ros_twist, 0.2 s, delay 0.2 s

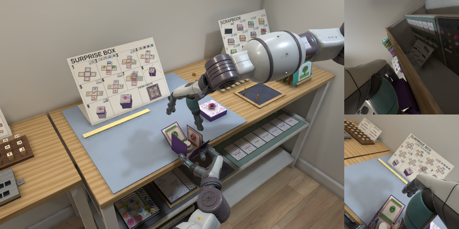R 763 -56 973, 1 -1 -100, 99 12 0, 119, tips 21 -13 152, 30 129 154, 6 130 155. L 703 -54 851, 100 -5 1, 5 100 -1, 58, tips 21 -4 153, 21 -111 155, 8 -55 91. Base. Camera 232 449 1548, 61 -51 -61, -64 -77 0

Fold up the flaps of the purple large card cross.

right_twist: {linear: {x: 0.036, y: -0.122, z: -0.015}, angular: {x: 0.00, y: 0.00, z: 0.65}}
right_gripper: {position: 0.119}
right_thumb: {thumb_x: 0.000, thumb_y: 0.000, thumb_z: 0.000}
right_index: {index_x: 0.000, index_y: 0.000, index_z: 0.000}
right_middle: {middle_x: 0.000, middle_y: 0.000, middle_z: 0.000}
left_twist: {linear: {x: 0.000, y: 0.000, z: 0.000}, angular: {x: 0.00, y: 0.00, z: 0.00}}
left_gripper: {position: 0.055}
left_thumb: {thumb_x: 0.000, thumb_y: 0.000, thumb_z: 0.000}
left_index: {index_x: 0.000, index_y: 0.000, index_z: 0.000}
left_middle: {middle_x: 0.000, middle_y: 0.000, middle_z: 0.000}
cmd_vel: {linear: {x: 0.000, y: 0.000}, angular: {z: 0.00}}
